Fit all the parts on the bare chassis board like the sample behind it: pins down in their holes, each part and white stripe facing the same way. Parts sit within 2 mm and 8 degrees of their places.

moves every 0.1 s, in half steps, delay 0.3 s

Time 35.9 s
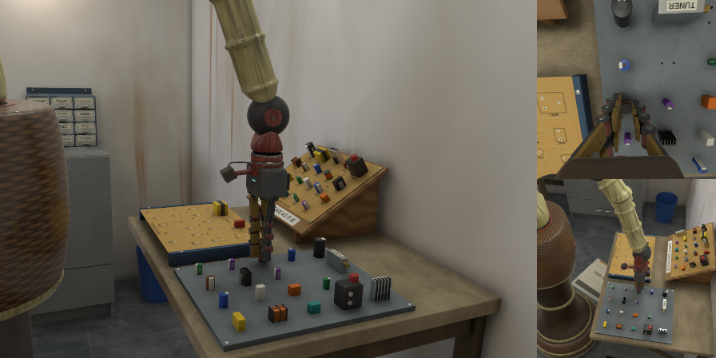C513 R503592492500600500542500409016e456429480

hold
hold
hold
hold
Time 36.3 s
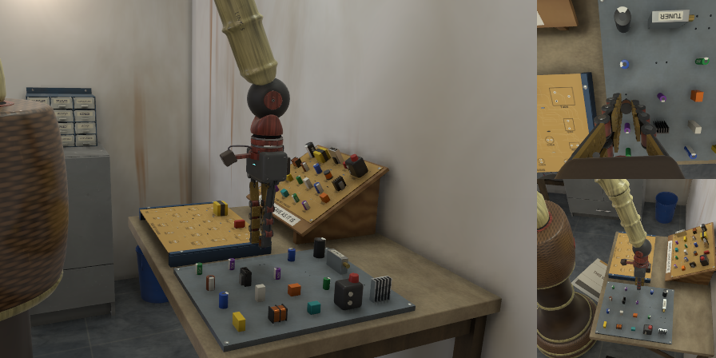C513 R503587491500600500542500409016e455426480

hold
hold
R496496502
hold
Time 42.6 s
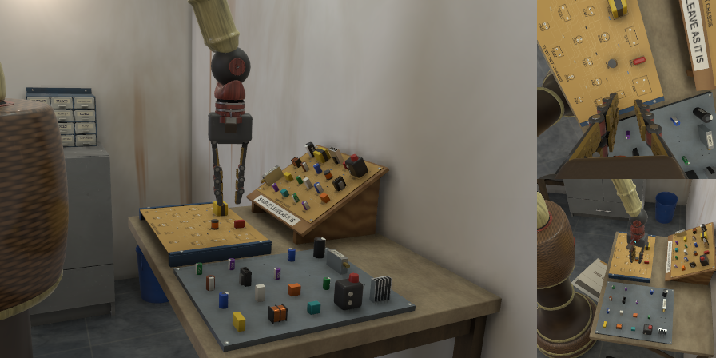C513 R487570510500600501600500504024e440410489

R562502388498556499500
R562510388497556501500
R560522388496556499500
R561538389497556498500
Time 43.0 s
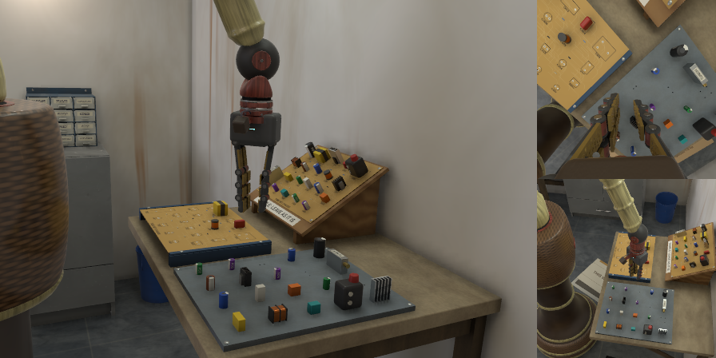C513 R501569486500600502593501463024e446412475

R561552389498556499500
R561560389498556499500
R557560396497552498500
R546556416497542498500
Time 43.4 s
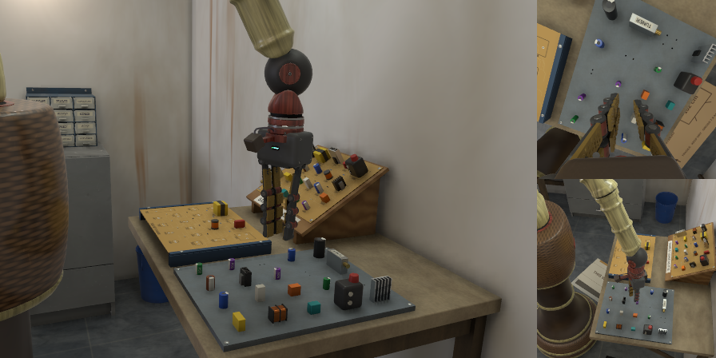C513 R514577462499600501570501428024e456422461

R530546441498530496500
R515528469499516497500
R504512491499506497500
hold
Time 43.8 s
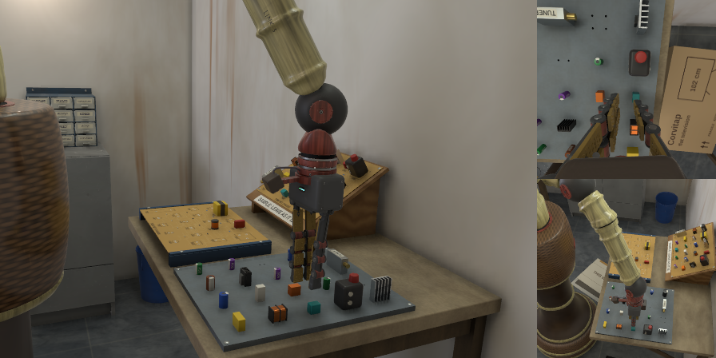C513 R525589444499600501544501410024e464435450

R497500501498500499500
hold
hold
hold
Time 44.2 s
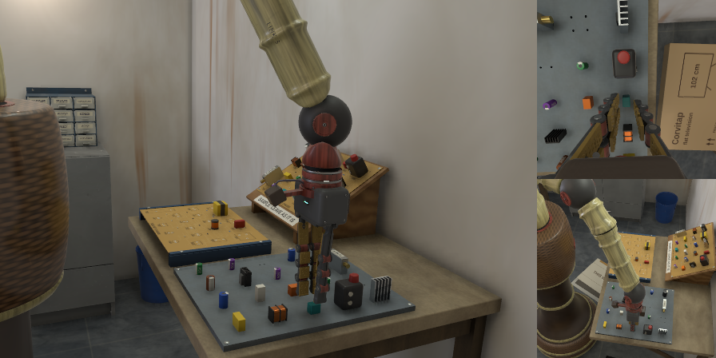C513 R526591442500600500542500409024e464437449

hold
R494496501
R493496503
hold
hold
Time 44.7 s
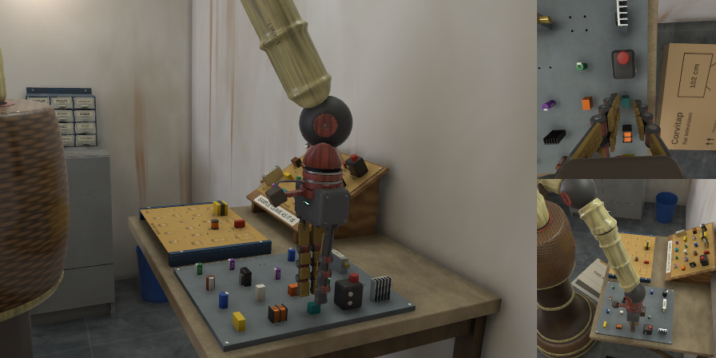C513 R526591442500600500542500409024e464437449

hold
R498502499
R500510500
R500516500
R500518500500500500483
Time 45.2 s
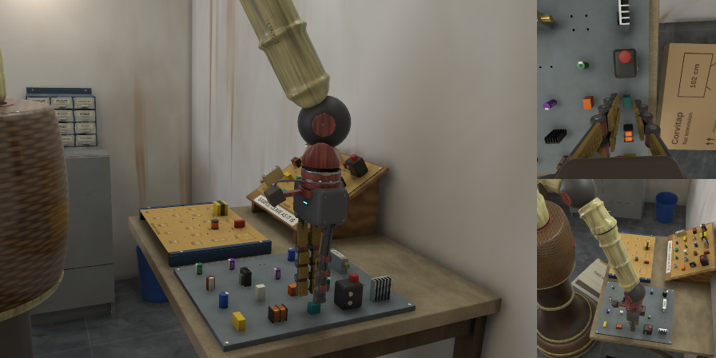C513 R525591443500600500542500409024e465438449

R497514501
R496506499
R497500501
hold
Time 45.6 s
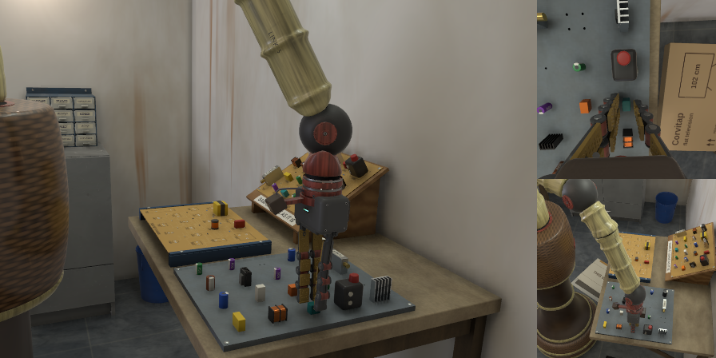C513 R526596443500600500542500409024e466441449

R497498501
R498498499
R498500499
hold
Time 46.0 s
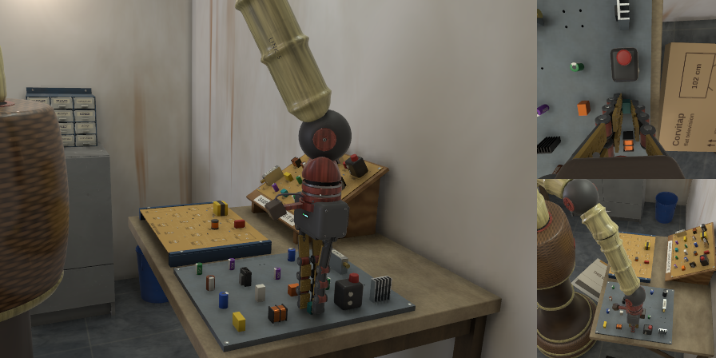C513 R526597443500600500542500409014e466442449

hold
R496496499
R496490499
R496478502
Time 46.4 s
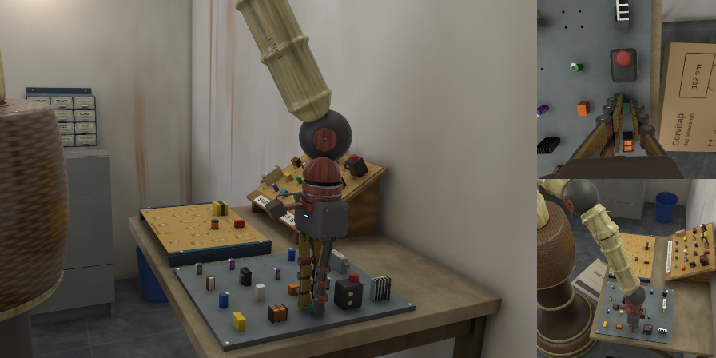C513 R526597443500600500542500409013e466442449

R494464506500498500500
R478458522500490500500
R458460542500480500500
R436464568500468500500
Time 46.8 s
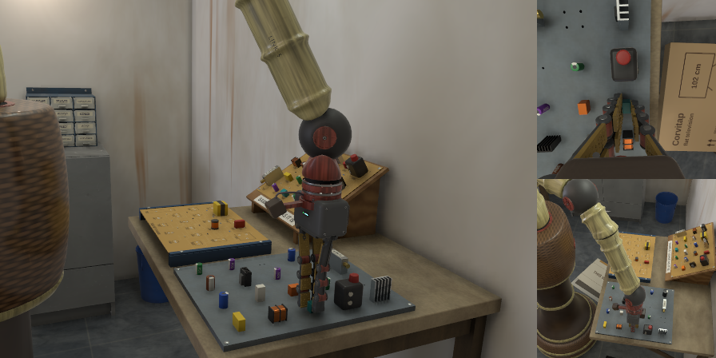C513 R526594443500600500542500409013e465439450

R421470587500458500500
R414480594500454500500
R414490594501454503500
R412496593501454503500
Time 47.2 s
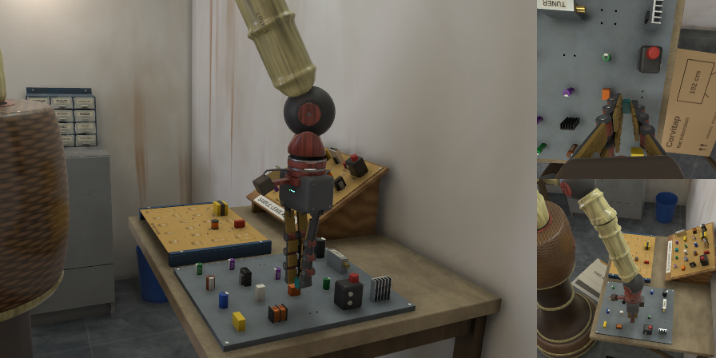C513 R516587454501600500558500418013e459428458

R412498593502454501500
R411498595502454501500
R410496596502452501500
R411496597502452501500
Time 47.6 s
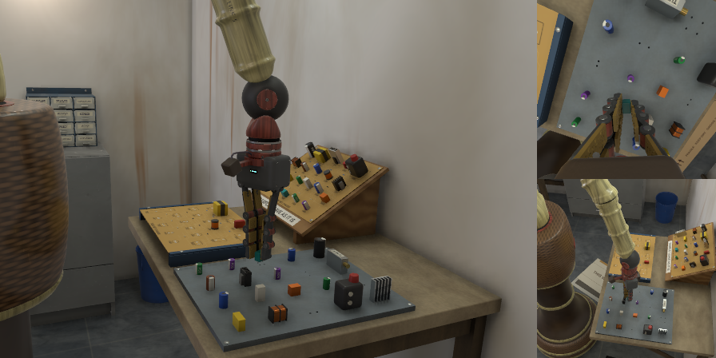C513 R497585474500600499582499443013e452421471

R411498595502454501500
R413498596502454501500
R411498595502454501500
R413502596502454501500
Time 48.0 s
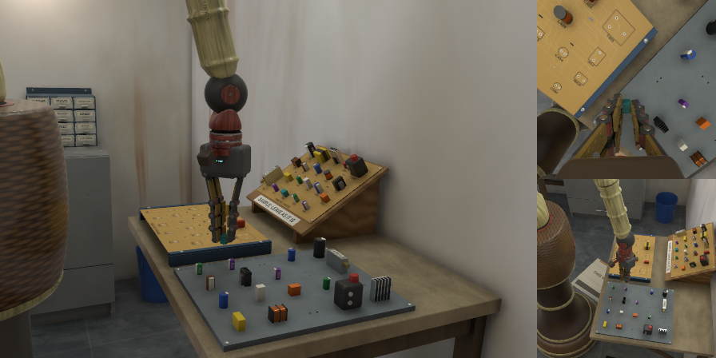C513 R479585495501600499597499475013e444418487

R413506596502454504500
R414510594502454504500
R416512591502456501500
R430512573502464501500
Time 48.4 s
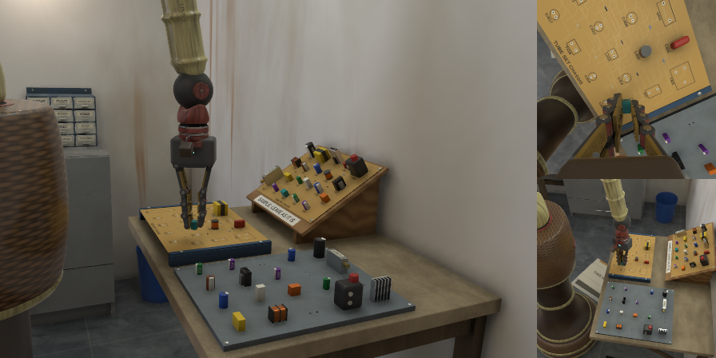C513 R460586516501600499600499509013e434417503

R450510553502474501500
R474508528503484502500
hold
R503498499
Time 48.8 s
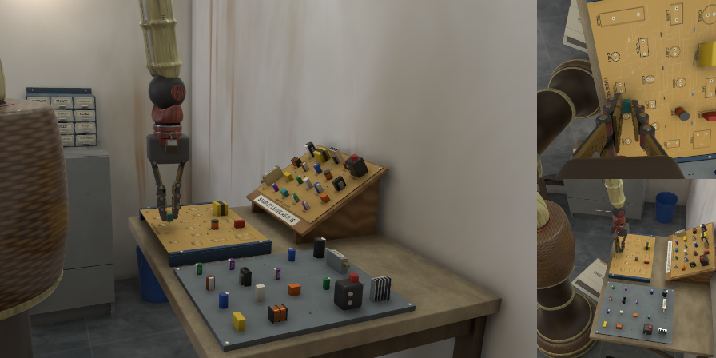C513 R444589533501600499593500537013e424419516

hold
hold
R498498499
hold
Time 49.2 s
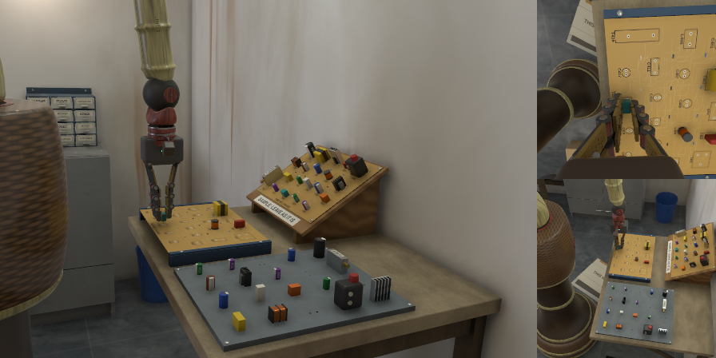C513 R442590536500600500591500542013e424420517

hold
R502498497
R503498495
hold
